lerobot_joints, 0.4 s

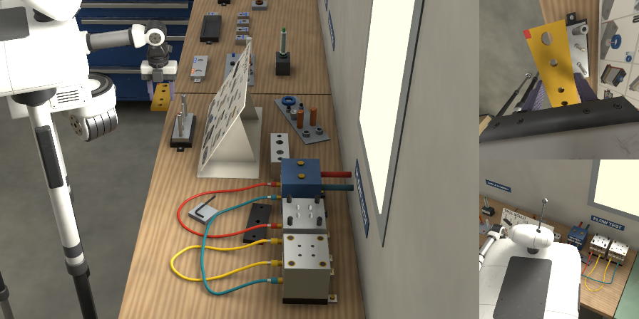R joints -114 95 78 127 78 96 -84, 484 282 154, 0 -1 -100, 94 -35 0, 56. Torso joints 663. Base. Camera 157 -1522 1230, 25 77 -59, 95 -32 -1
{"j1.pos": -113.5, "j2.pos": 95.3, "j3.pos": 78.4, "j4.pos": 127.3, "j5.pos": 78.4, "j6.pos": 95.6, "j7.pos": -84.3, "grip.pos": 51, "t1.pos": 663.1, "forward.pos": 0.0, "left.pos": 0.0, "turn_left.pos": 0.0}

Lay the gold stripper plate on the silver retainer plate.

{"j1.pos": -105.1, "j2.pos": 96.4, "j3.pos": 80.1, "j4.pos": 124.1, "j5.pos": 79.0, "j6.pos": 94.2, "j7.pos": -89.3, "grip.pos": 42, "t1.pos": 663.4, "forward.pos": -0.1, "left.pos": 0.0, "turn_left.pos": 0.0}
